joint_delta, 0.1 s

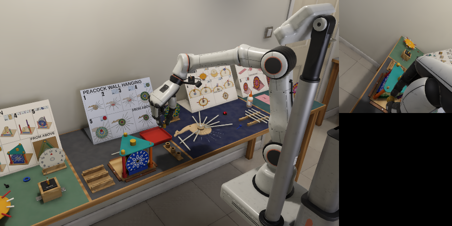R joints -17 7 102 18 75 -110, 503 274 235, 0 -2 -100, 0 100 -2, 3, tips 21 47 177, 23 81 178, 10 63 92, -14 60 82, -31 59 74. Torso joints 463. Base. Camera -470 898 923, 73 -49 -48, -55 -84 2

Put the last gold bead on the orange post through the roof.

R447523460509474560497t501508498i501493498m500500500r500500499l500500499 B500500500
